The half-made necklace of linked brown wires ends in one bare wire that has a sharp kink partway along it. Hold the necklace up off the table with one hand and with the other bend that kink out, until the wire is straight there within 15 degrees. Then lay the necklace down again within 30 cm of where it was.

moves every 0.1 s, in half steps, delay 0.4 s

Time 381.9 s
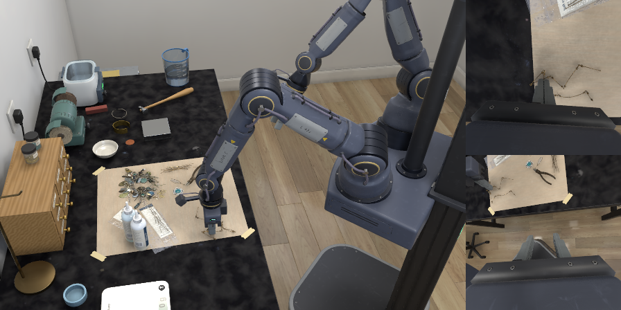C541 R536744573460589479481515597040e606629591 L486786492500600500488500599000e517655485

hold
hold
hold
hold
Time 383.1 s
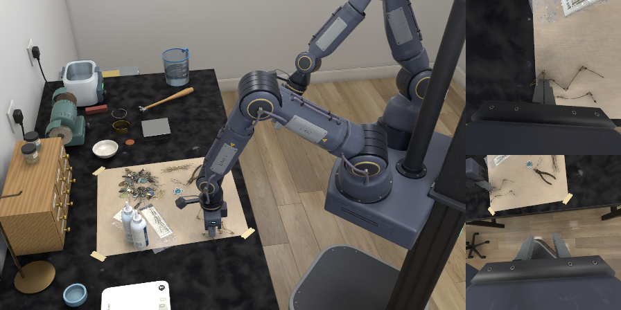C541 R536744573460589479481515597040e606629591 L486787491500600500488500599004e517656484

hold
hold
hold
hold
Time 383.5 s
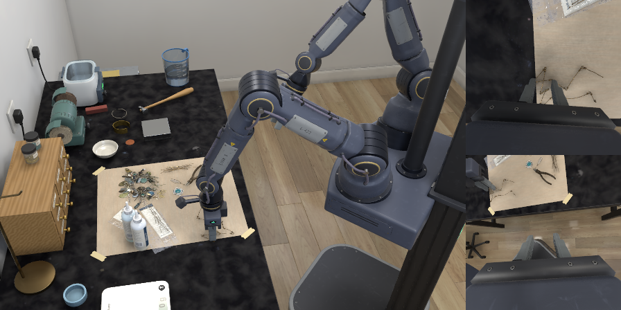C541 R536744573460589479481515597040e606629591 L486787491500600500488500599032e517656484

hold
L502496501
L502492501
L502486501
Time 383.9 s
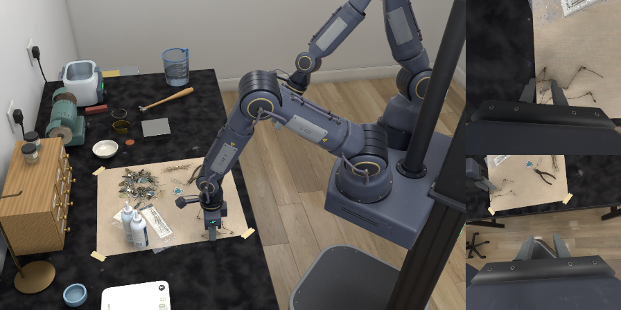C541 R536744573460589479481515597040e606629591 L486787491500600500488500599032e517656484

L502474501
L502458501
L504440501
L504426501e540452488
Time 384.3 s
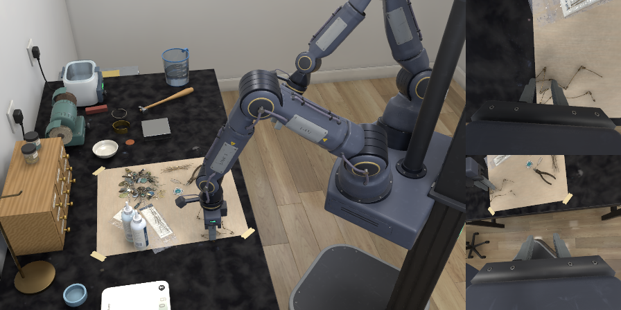C541 R536744573460589479481515597040e606629591 L486786491500600500488500599032e517655484

L502418501e545450485
L502416501e549452486
L502426501e544460491
L502436501e537468493
